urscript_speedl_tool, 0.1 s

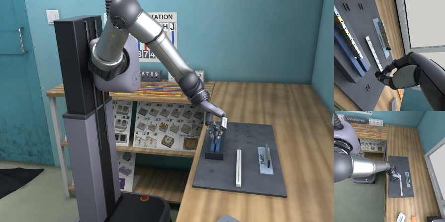R 143 442 894, -9 90 -42, 97 0 -23, 0, tips 18 31 104, 18 46 105, 6 37 63, -8 34 56. Base. Camera 537, -1 37 93, 100 3 0

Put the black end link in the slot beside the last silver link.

speedl(in_tool([0.061, 0.003, 0.009, 0.00, 0.00, 0.00]), a=5)
rq_move(255)
set_thumb([0.000, 0.000, 0.000])
set_index([0.000, 0.000, 0.000])
set_middle([0.000, 0.000, 0.000])
set_ring([0.000, 0.000, 0.000])
set_base([0.000, 0.000, 0.00])
